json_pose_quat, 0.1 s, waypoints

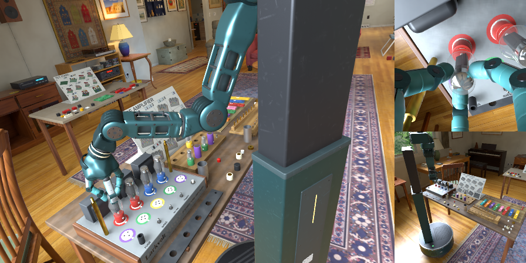R 178 455 161, 1 1 -100, -44 -90 -2, 21, tips 0 -17 151, 17 10 151, -17 10 151. Base. Camera -458 447 627, 80 -39 -45, -49 -86 -12
{"arm": {"position": [0.178, 0.455, 0.161], "rotation": [0.007, -0.975, 0.223, -0.004], "gripper": 0.021, "thumb": [0.000, -0.017, 0.151], "index": [0.017, 0.010, 0.151], "middle": [-0.017, 0.010, 0.151]}, "base": [0.000, 0.000, 0.000]}

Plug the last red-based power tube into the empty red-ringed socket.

{"arm": {"position": [0.179, 0.457, 0.159], "rotation": [0.009, -0.975, 0.223, -0.004], "gripper": 0.007, "thumb": [0.000, -0.018, 0.151], "index": [0.016, 0.010, 0.151], "middle": [-0.016, 0.010, 0.151]}}
